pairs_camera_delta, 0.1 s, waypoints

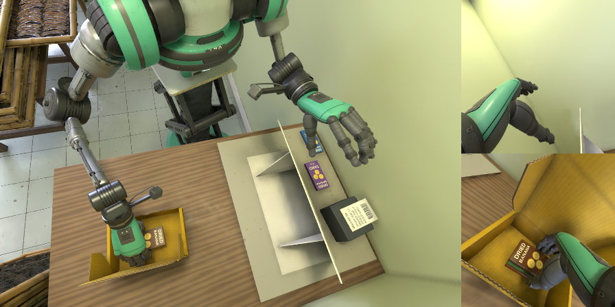R -259 263 635, -11 40 91, 33 88 -34, 64, tips 15 7 124, 21 86 125, 4 86 125, -12 87 122, -27 88 109. L 208 4 431, 30 93 21, -34 -11 93, 96, tips 15 12 123, 21 -105 124, 4 -106 125, -13 -107 121, -28 -104 102. Base. Camera 1606, 12 -41 -91

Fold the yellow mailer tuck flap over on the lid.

R: position x=+4 y=-18 z=-33 rotation rx=-0.2 ry=-0.2 rz=-0.3 grip=-6 thumb thumb_x=+1 thumb_y=+4 thumb_z=+0 index index_x=+0 index_y=-2 index_z=+0 ring ring_x=+0 ring_y=-5 ring_z=+0 little little_x=+0 little_y=-4 little_z=+0 | L: position x=+1 y=+0 z=+0 thumb thumb_x=+0 thumb_y=+0 thumb_z=+1 index index_x=+0 index_y=+0 index_z=+0 middle middle_x=+0 middle_y=+0 middle_z=+0 ring ring_x=+0 ring_y=+0 ring_z=+0 little little_x=+0 little_y=+0 little_z=+0 | base forward=+0 left=+0 turn_left=+0.0
